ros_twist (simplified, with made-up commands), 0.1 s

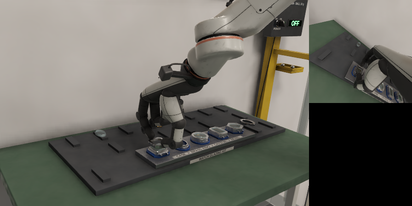R 430 471 50, 0 0 -100, 93 36 0, 19, tips 24 38 155, 24 93 156, 9 64 89, -14 60 80, -31 60 72. Base. Camera -233 690 370, 91 -28 -30, -28 -96 5

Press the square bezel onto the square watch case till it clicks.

twist: {linear: {x: -0.005, y: -0.003, z: -0.035}, angular: {x: 0.00, y: 0.00, z: 0.00}}
gripper: {position: 0.004}
thumb: {thumb_x: 0.000, thumb_y: 0.000, thumb_z: 0.000}
index: {index_x: 0.000, index_y: 0.000, index_z: 0.000}
middle: {middle_x: 0.000, middle_y: 0.000, middle_z: 0.000}
ring: {ring_x: 0.000, ring_y: 0.000, ring_z: 0.000}
little: {little_x: 0.000, little_y: 0.000, little_z: 0.000}
cmd_vel: {linear: {x: 0.000, y: 0.000}, angular: {z: 0.00}}
